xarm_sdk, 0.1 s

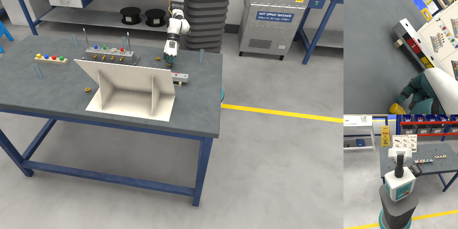R 529 -342 865, -2 -15 -99, 99 -17 0, 15, tips 15 26 124, 15 69 125, 7 43 74, -10 40 66, -22 40 59. Base. Camera 1728 -549 1663, -69 12 -71, 17 99 1
arm.set_servo_cartesian([529.0, -342.2, 865.3, 179.9, 8.7, 80.2])
arm.set_gripper_position(136)
arm.move_thumb(15.1, 25.7, 124.1)
arm.move_index(15.4, 68.7, 125.4)
arm.move_middle(6.5, 43.5, 73.8)
arm.move_ring(-10.2, 39.6, 65.6)
arm.move_little(-21.5, 39.8, 58.6)
base.move(0.0, 0.0, 0.0)

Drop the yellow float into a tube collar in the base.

arm.set_servo_cartesian([528.7, -343.7, 865.3, 180.2, -2.1, 80.3])
arm.set_gripper_position(134)
arm.move_thumb(15.2, 26.5, 124.0)
arm.move_index(15.4, 68.4, 125.4)
arm.move_middle(6.5, 43.9, 74.2)
arm.move_ring(-10.2, 39.7, 65.7)
arm.move_little(-21.3, 39.9, 58.5)
base.move(-0.1, -0.2, 0.0)
